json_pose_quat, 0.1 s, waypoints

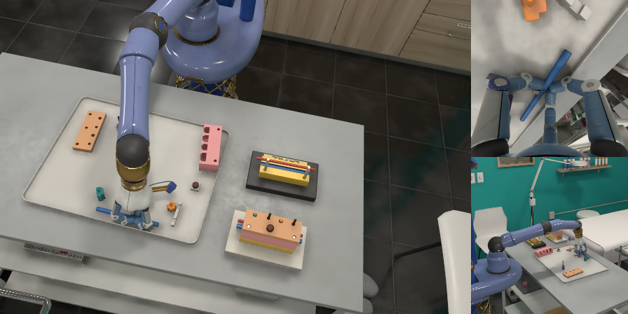R 762 17 810, 23 -1 -97, 97 -3 23, 7, tips 0 -17 133, 6 6 133, -7 6 133. Base. Camera 1162 271 1805, -56 -3 -83, -20 98 9
{"arm": {"position": [0.762, 0.017, 0.810], "rotation": [0.084, 0.715, 0.690, 0.082], "gripper": 0.007, "thumb": [0.000, -0.017, 0.133], "index": [0.006, 0.006, 0.133], "middle": [-0.007, 0.006, 0.133]}, "base": [0.000, 0.000, 0.000]}

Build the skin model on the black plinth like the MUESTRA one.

{"arm": {"rotation": [0.086, 0.713, 0.691, 0.082], "gripper": 0.000, "thumb": [0.000, -0.013, 0.131], "index": [0.003, 0.002, 0.130], "middle": [-0.004, 0.001, 0.129]}, "base": [0.000, -0.001, -0.001]}
